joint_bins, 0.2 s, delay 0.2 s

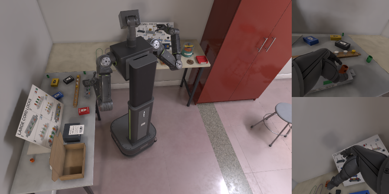R joints -29 34 72 128 91 -64 55, 345 -461 366, 66 68 -32, 72 -70 1, 81, tips 13 -10 103, 18 89 104, 3 90 105, -11 90 102, -24 88 86. L joints -41 19 -1 130 -27 -47 114, 347 287 39, 65 -29 -70, -38 -93 3, 19, tips 13 -17 104, 13 -61 106, 6 -36 62, -9 -34 55, -18 -33 50. Torso joints 794. Base. Camera -923 597 1309, 50 -40 -77, -56 -82 6

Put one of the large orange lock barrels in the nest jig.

128 128 128 128 128 128 128 255 128 128 128 128 128 128 128 128 128 128 128 128 128 128 128 144 134 123 129 145 93 112 60 128 128 128 128 128 128 128 128 128 128 128 128 128 128 128 128 128 128 128
